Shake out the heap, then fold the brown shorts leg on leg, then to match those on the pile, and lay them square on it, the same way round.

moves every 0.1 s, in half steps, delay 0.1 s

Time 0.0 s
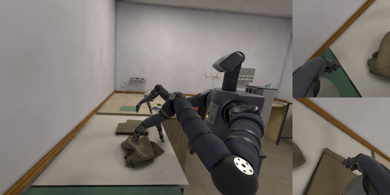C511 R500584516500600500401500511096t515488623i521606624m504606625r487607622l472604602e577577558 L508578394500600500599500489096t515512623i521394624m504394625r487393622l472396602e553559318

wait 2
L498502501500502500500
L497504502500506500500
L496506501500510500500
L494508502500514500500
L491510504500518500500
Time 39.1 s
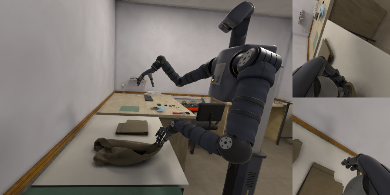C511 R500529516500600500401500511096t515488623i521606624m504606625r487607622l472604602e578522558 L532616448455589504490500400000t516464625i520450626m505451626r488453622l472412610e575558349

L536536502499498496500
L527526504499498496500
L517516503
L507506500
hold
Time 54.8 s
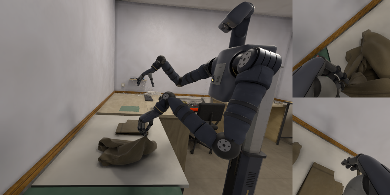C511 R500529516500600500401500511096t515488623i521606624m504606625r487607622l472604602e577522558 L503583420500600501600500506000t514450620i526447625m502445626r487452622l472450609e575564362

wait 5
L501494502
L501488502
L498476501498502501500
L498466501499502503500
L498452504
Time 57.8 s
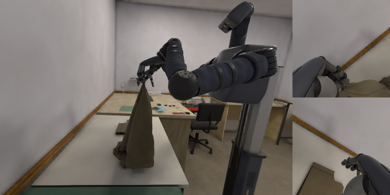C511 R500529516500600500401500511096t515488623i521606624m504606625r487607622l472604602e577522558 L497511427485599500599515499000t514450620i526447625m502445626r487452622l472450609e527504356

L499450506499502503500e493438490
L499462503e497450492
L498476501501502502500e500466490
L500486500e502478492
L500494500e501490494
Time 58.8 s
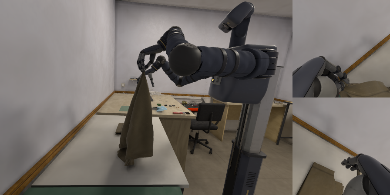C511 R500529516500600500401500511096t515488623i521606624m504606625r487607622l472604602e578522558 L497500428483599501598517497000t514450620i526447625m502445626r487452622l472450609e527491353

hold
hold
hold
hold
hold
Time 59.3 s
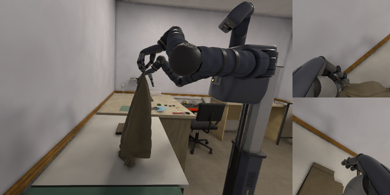C511 R500529516500600500401500511096t515488623i521606624m504606625r487607622l472604602e578522558 L497500428483599501598517497000t514450620i526447625m502445626r487452622l472450609e527491353

hold
hold
hold
hold
hold
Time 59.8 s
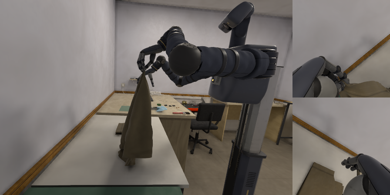C511 R500529516500600500401500511096t515488623i521606624m504606625r487607622l472604602e578522558 L497500428483599501598517497000t514450620i526447625m502445626r487452622l472450609e527491353

hold
hold
hold
hold
hold
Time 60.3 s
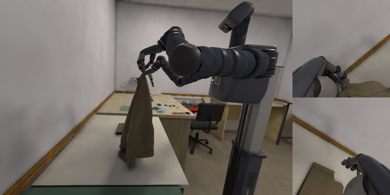C511 R500529516500600500401500511096t515488623i521606624m504606625r487607622l472604602e578522558 L497500428483599501598517497000t514450620i526447625m502445626r487452622l472450609e527491353

hold
hold
hold
hold
hold
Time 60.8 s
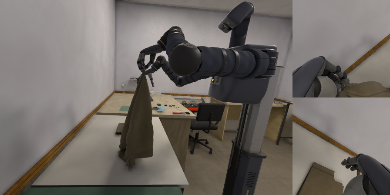C511 R500529516500600500401500511096t515488623i521606624m504606625r487607622l472604602e578522558 L497500428483599501598517497000t514450620i526447625m502445626r487452622l472450609e527491353

hold
hold
hold
hold
hold
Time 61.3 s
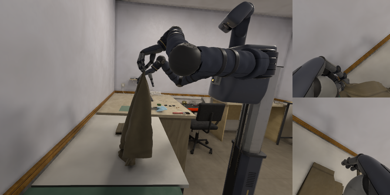C511 R500529516500600500401500511096t515488623i521606624m504606625r487607622l472604602e578522558 L497500428483599501598517497000t514450620i526447625m502445626r487452622l472450609e527491353

hold
hold
hold
hold
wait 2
R499502498497500499500t500501500i500499500r500499500 L500496500e502484492
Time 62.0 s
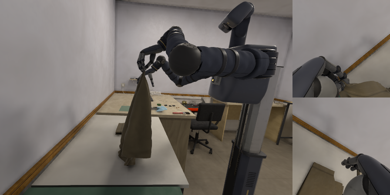C511 R500529516500600500401500511096t515488623i521606624m504606625r487607622l472604602e578522558 L497500428483599501598517497000t514450620i526447625m502445626r487452622l472450609e527491353

R498504497494498499500m500499500 L500494500499504503500e504478488
R498504497493498500500r500499500l500499501 L502494499499506503500e506482484
R498506497488498501500m500498500r500499500 L502492499498510501500e505486487
R497508495486498500500t500502501i500499501m500497500r500498500l500498501 L502490499498512501500e508482483
R496510493484496498500m500498500 L502488499499512503500
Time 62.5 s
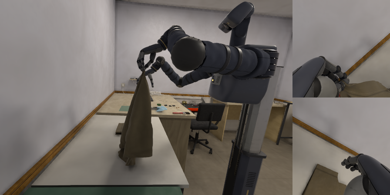C511 R499531515500600491400501509096t515489623i521605624m504604625r488605622l472603603e579524558 L497499428482598501598519490000t514450620i526447625m502445626r487452622l472450609e528486350

R494512492482494498500t500503501i500497501m500497500r500497500l500498501 L503488501499514503500
R494514492479494497500 L503486501499518503500
R493516493477496499500t500503500i500497500m500497500r500497500l500500501 L502486499499518503500
R492516491477496499500t500507502i500496501l500499501 L502486499498518504500
R493514490477494499500t500503500i500497500m500497500r500497500l500501500 L502486499498518504500
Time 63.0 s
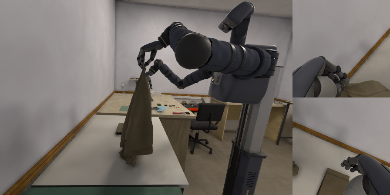C511 R497535512503596472400505504091t515494625i521600625m504601625r488601622l472601604e581528557 L497496428479598503594521475000t514450620i526447625m502445626r487452622l472450609e530486346

R493514490477494499500t500509501i500495501l500497501 L502484499499518503500
R493516490477496499500t500500499i500498499m500497500r500497500 L502486499498518501500
R493516490477496499500t500500499l500497501 L502486499498518504500
R492516491477496499500t500498498i500499499m500497500r500497500l500499500 L500484500498518504500
R492516491477494499500t500504500i500497500m500497500 L502484499499518503500
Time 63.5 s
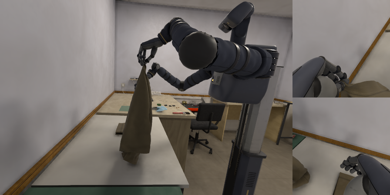C511 R495539509507588453400507498084t515498625i521596625m504597625r488597622l473594607e583533555 L497492428477597505588523459000t514450620i526448625m502445626r487452622l472450609e532486342

R493516490477494499500t500515501i500491501m500494500r500497500l499501500 L502486499499518503500
R493516490477496499500t500504500i500496500m500499500 L502486499499518503500
R492516491477496499500t500510500i500493500m500497500r500497500l499501500 L502484499499518503500
R493518490477494499500t500495499i500502500 L502484499498518504500
R493516490477494499500t500497499i500501500m500497500r500497500l500498501 L500486500498518504500
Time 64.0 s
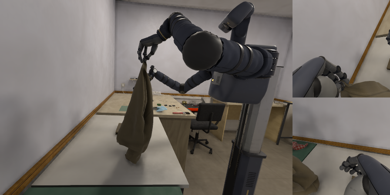C511 R493543505511576435401507491067t515508625i521588625m504592625r488593622l472594607e584538551 L497488428475597508579525444000t514450620i526448625m502445626r487452622l472450609e534487339

R493518490477496499500 L500486500499518503500
R492518491477496499500t500500499i500498500m500497500r500496500l501497501 L502486499499518503500
R490516490477494499500t500507500i500497500m500498500 L502486499498518504500
R492516488479494497500t500503500m500497500r500497500l500497501 L502486499498518504500
R493518490479496497500t500507501i500497500r500498500 L502486499499518503500
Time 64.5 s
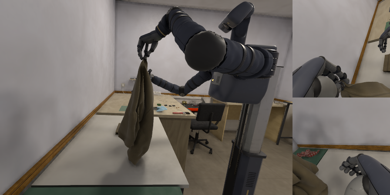C511 R490547502517559421401506484065t515508624i521587625m504588625r488589622l472590609e582542546 L497485428474596511567526430000t514450620i526448625m502445626r487452622l472450609e535487338

R493518490477496499500t500500501m500496500r500497500l500497501 L502484499498518501500
R492518488477496499500t500504500m500499500l500498500 L502484499498518501500
R492518488478496500500t500500499i500497500m500497500r500497500l500497500 L500486500498518504500
R492518488478494500500t500505500m500499500 L502486499498518504500
R492518488479494497500t501515499i500491500m500495500r500497500l500498500 L502484499499518503500e502494499
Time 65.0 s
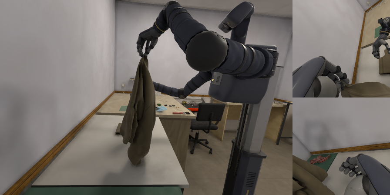C511 R489551499521542412402503479058t515511624i521584625m504585625r488585622l472586609e580547539 L497481428474596513554526420000t514450620i526448625m502445626r487452622l472450609e535487337

R493516490479496497500t500503500i500499500m500499500 L502486499499516503500e502496496
R493516490480496499500t500508499i500495500m500496500r500497500l500498500 L502488499499514503500e502498496
R494514492483496500500t499492500i500502500m500498500 L502488499499514503500t506477487
R496510493484496498500t499495500i500500499l500498500 L500490500498512501500
R496508493489498498500i500501500l500499500 L500490500498510501500
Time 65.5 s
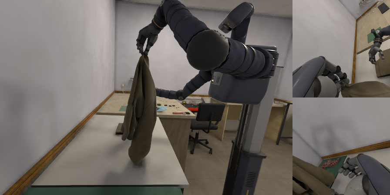C511 R487554496525525407403501475050t515515624i521580625m504581625r488582622l472584609e576549533 L497479428474595516543526413000t514449620i526448625m502444626r487452622l472450609e535486337

R497508495492498498500 L503494501499508503500
R498504497494498499500 L503494501r500501500
L502496499500502500500
R502500499498500501500
hold
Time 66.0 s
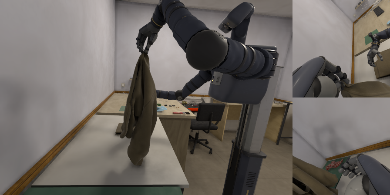C511 R486555495526521406404500473052t515514624i521580626m504581625r488582622l472583609e574549531 L497478427474595517539526412000t514449620i526448625m502444626r487453622l472450609e535486337

hold
hold
hold
hold
hold
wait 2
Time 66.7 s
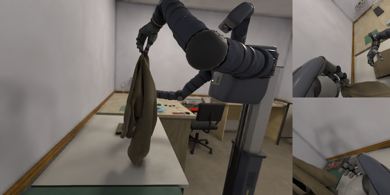C511 R486556495526521406404500473052t515514624i521580626m504581625r488582622l472583609e574549531 L497478428474595517539526412000t514449620i526448625m502444626r487453622l472450609e535487337

hold
hold
hold
hold
hold
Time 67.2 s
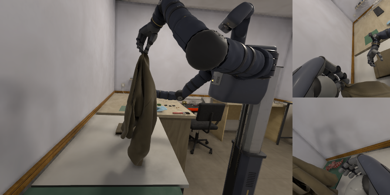C511 R486556495526521406404500473052t515514624i521580626m504581625r488582622l472583609e574549531 L497478428474595517539526412000t514449620i526448625m502444626r487453622l472450609e535487337

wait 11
R502500499m500499500r500499500
R503500493
R505502487t500501500r500498500l500499500
R511502473497502499500t501505500i500497500m500499500
R515504461t500502500i500498500m500498500r500498500l500498500
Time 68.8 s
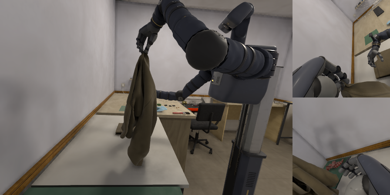C511 R487556492526520405403500474050t515515624i521580626m504580625r488580622l472582609e576551530 L497478428474595517539526412000t514449620i526448625m502444626r487453622l472450609e535487337

R519504453496502498500t501507500i500496500m500497500
R520504448494502499500t500500501i500499500r500498500l500498500
R520506448494502499500t500504500i500497500
R520506448496502501500t500499500i500499500r500498500l500498500
R520506448497502499500t500499500m500499500
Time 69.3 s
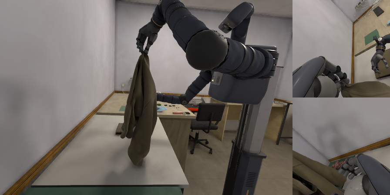C511 R493557477524516404403500476043t515519624i521576626m504577625r488578622l472579609e583558525 L497478428474595517539526412000t514449620i526448625m502444626r487453622l472450609e535486337

R520506448496504498500t500499500i500499500r500498500l500498500
R519504446494504499500m500498500
R520504448494502499500m499500500r500498500l500498500
R520506448494502499500t500506499i500497499m500499499
R518506449t500502500i500498500m500497500r500498500l500498500
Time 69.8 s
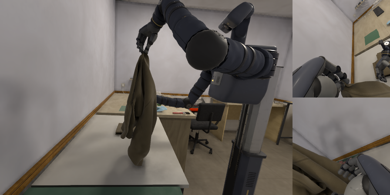C511 R497559464522512403402500478041t515519624i521575625m504576625r488575622l472577609e590563519 L497478427474595517539526412000t514449620i526448625m502444626r487453622l472450609e535486337

R518504452497502499500t500507499i500496500m500498500
R517504457496502498500t500499500i500499500m500498500
R512504468497502499500m500499500
R506502481498502501500i500501500
R504500492
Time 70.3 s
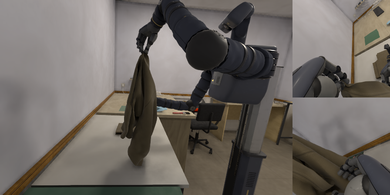C511 R501560454520509402402500480037t515521624i521573625m504573625r488574622l472576609e594566514 L497478427474595517539526412000t514449620i526448625m502444626r487453622l472450609e535486337

hold
hold
hold
R501500497
R500500493
R500498486
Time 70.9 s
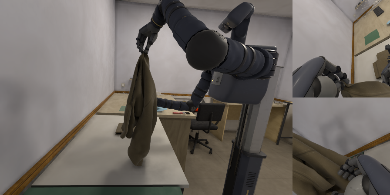C511 R501560453520509402402500480037t515521624i521573625m504573625r488574622l472576609e594566513 L497478428474595517539526412000t514449620i526448625m502444626r487453622l472450609e535487337

R499498481e496496498
R501498477e497496502
R503498476e498498504
R503498476e498498504
R503498476e496498505
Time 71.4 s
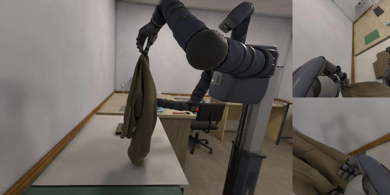C511 R501559447520509402402500480037t515521624i521573625m504573625r488574622l472576609e593565513 L497478427474595517539526412000t514449620i526448625m502444626r487453622l472450609e535486337

R503498476
R504498478500498500500
R506498477
R506500477500496500500
R507500478
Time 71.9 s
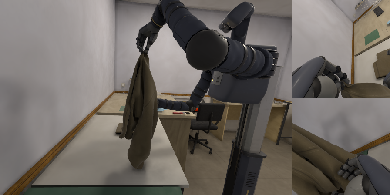C511 R502559440522509403402500478037t515521624i521573625m504573625r488574622l472576609e592566512 L497478427474595517539526412000t514449620i526448625m502444626r487453622l472450609e535486337

R508500480500498500500e496498505
R507500486500498500500e496494515
R504498492e495494513
hold
hold
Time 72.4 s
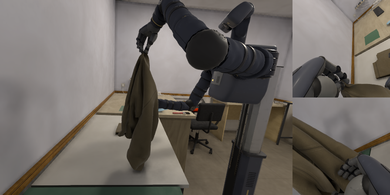C511 R503559437523509403403500477037t515521624i521573625m504573625r488574622l472576609e592565514 L497478428474595517539526412000t514449620i526448625m502444626r487453622l472450609e535486337

hold
hold
hold
hold
hold
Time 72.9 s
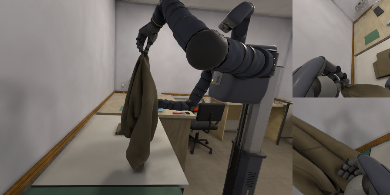C511 R503559437523509403403500477037t515521624i521573625m504573625r488574622l472576609e592565514 L497478427474595517539526412000t514449620i526448625m502444626r487453622l472450609e535486337

hold
R502500499
hold
hold
hold
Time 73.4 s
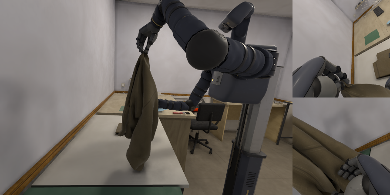C511 R504559437523509403403500477037t515521624i521573625m504573625r488574622l472576609e592565514 L497478427474595517539526412000t514449620i526448625m502444626r487453622l472450609e535486337

hold
hold
hold
hold
hold
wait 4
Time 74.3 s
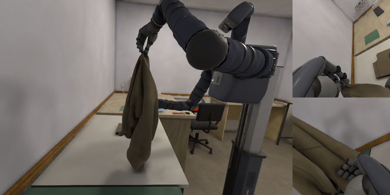C511 R504559437523509403403500477037t515521624i521573625m504573625r488574622l472576609e592565513 L497478427474595517539526412000t514449620i526448625m502444626r487453622l472450609e535486337

hold
hold
hold
hold
hold
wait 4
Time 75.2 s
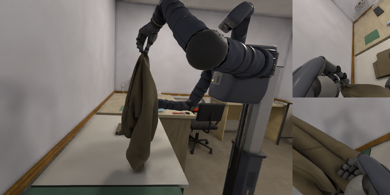C511 R504559437523509403403500477037t515521624i521573625m504573625r488574622l472576609e592565513 L497478427474595517539526412000t514449620i526448625m502444626r487453622l472450609e535486337

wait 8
R501500504
R501500509503500501500i500501500m500501500
R498498516506502501500
R499494520508504502500t500499500r500501500l500501500
R499494527508504502500
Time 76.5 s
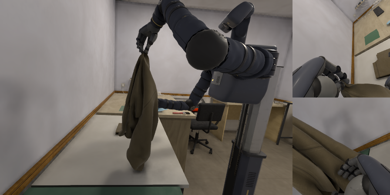C511 R503559439522512403402500478038t515521624i521574625m504574625r488574622l472576609e592564516 L497478427474595517539526412000t514449620i526448625m502444626r487453622l472450609e535486337

R500494529508504502500t500498500i500501500m500501500
R501492526511504502500
R501490523511504502500i500501500m500501500r500501500l500501500
R502490521511506502500
R502490518511506502500i500501500m500501500
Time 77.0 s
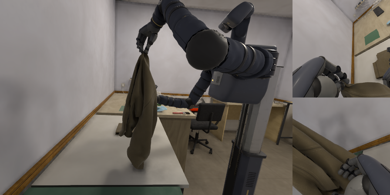C511 R503557446518521404402500482041t515519624i521575625m504575625r488575622l472577609e593562523 L497478428474595517539526412000t514449620i526448625m502444626r487453622l472450609e535486337

R505490514513506501500
R505488514514508503500t500499500i500501500r500501500l501501500
R506486513516508502500
R507484510516508502500m500501500
R507482510516508502500t500499500
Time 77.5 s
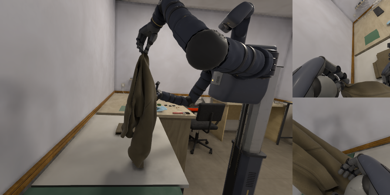C511 R504555450511534407401501489042t515518624i521576625m504576625r488576622l473578609e594559530 L497478428474595517539526412000t514449620i526448625m502444626r487453622l472450609e535486337

R507480507516508502500i500501500l500501500
R508482504514508503500e498490518
R507484503511506502500
R505488504507504500500
R504492502506504501500
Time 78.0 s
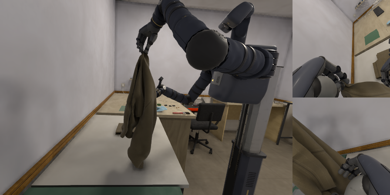C511 R505551452503546411400500496044t515518624i521577625m504577625r488577622l473579609e594557533 L497478427474595517539526412000t514449620i526448625m502444626r487453622l472450609e535486337

R503496501503502501500
hold
hold
hold
hold
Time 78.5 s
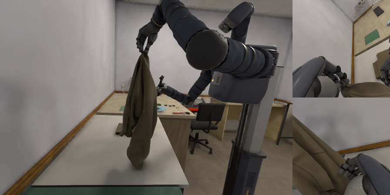C511 R505550452502547412400500497044t515518624i521577625m504577625r488577622l473579609e594557533 L497478427474595517539526412000t514449620i526448625m502444626r487453622l472450609e535486337

hold
hold
hold
hold
hold
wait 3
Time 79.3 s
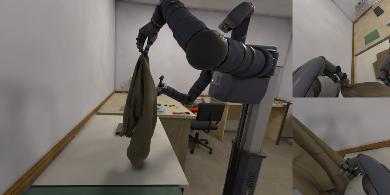C511 R505550452502547412400500497044t515518624i521577625m504577625r488577622l473579609e594557533 L497478428474595517539526412000t514449620i526448625m502444626r487453622l472450609e535486337

hold
hold
hold
hold
hold
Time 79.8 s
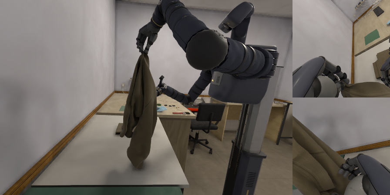C511 R505550452502547412400500497044t515518624i521577625m504577625r488577622l473579609e594557533 L497478428474595517539526412000t514449620i526448625m502444626r487453622l472450609e535486337

hold
hold
hold
hold
hold
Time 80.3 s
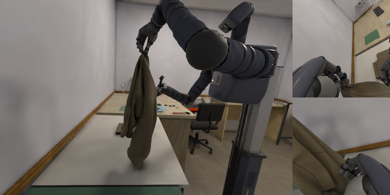C511 R505550452502547412400500497044t515518624i521577625m504577625r488577622l473579609e594557533 L497478428474595517539526412000t514449620i526448625m502444626r487453622l472450609e535486337

hold
R501500497
R500500493
R501502487
R500504483
R501504480
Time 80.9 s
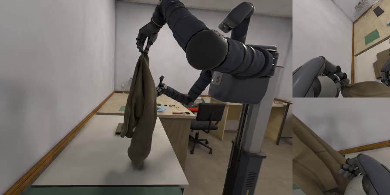C511 R505551450502547412400500497044t515518624i521577625m504577625r488577622l473579609e593558532 L497478428474595517539526412000t514449620i526448625m502444626r487453622l472450609e535486337

R501504480
R502506482
R505506482
R505508482
R505508482
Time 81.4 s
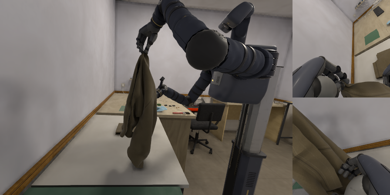C511 R506552445502547412400500497044t515518624i521577625m504577625r488577622l473579609e593560528 L497478428474595517539526412000t514449620i526448625m502444626r487453622l472450609e535486337

R506510484
R508510483
R509510484
R508508487
R506506491
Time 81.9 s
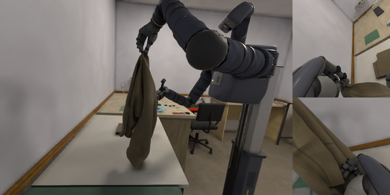C511 R508555440502547412400500497044t515518624i521577625m504577625r488577622l473579609e594562525 L497478427474595517539526412000t514449620i526448625m502444626r487453622l472450609e535486337

R504504495
R503502498
hold
R502500499
hold
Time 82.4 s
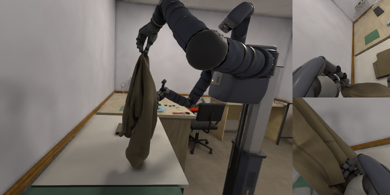C511 R508556440502547412400500497044t515518624i521577625m504577625r488577622l473579609e595562525 L497478428474595517539526412000t514449620i526448625m502444626r487453622l472450609e535486337

hold
hold
hold
hold
hold
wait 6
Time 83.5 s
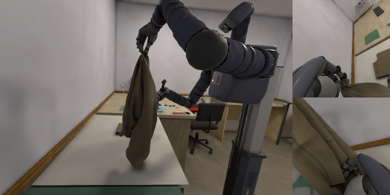C511 R508556440502547412400500497044t515518624i521577625m504577625r488577622l473579609e595562525 L497478427474595517539526412000t514449620i526448625m502444626r487453622l472450609e535486337

hold
hold
hold
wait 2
R502502496r500497500l500497500
R503504493t501507500i500496500m500498500r500495500l500494500
